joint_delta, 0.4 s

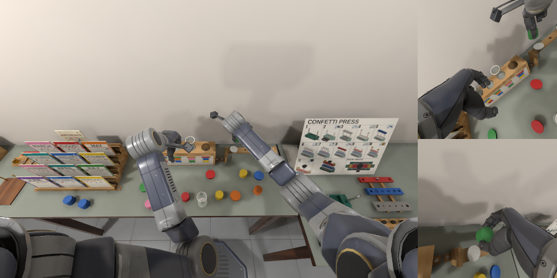R joints 12 43 -52 66 -2 -81 69, 614 -139 960, 1 0 -100, 83 -55 0, 31, tips 15 23 124, 24 69 125, 6 70 125, -10 42 56, -22 42 51. L joints -72 37 79 115 -22 -83 -29, 465 134 1048, 1 1 -100, -99 11 0, 57, tips 15 -10 125, 24 -83 126, 7 -82 126, -10 -40 66, -21 -39 59. Torso joints 734. Base. Head 0 52. Camera 109 -1 1588, 61 0 -79, 0 -100 0

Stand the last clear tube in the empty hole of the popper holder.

R414535494527533451488485t501514497i500495499m500493498r500501499l500500500 L234412649571609489479501t500501500i500500500m500500500r500500501l500500500 B500500500 E500500
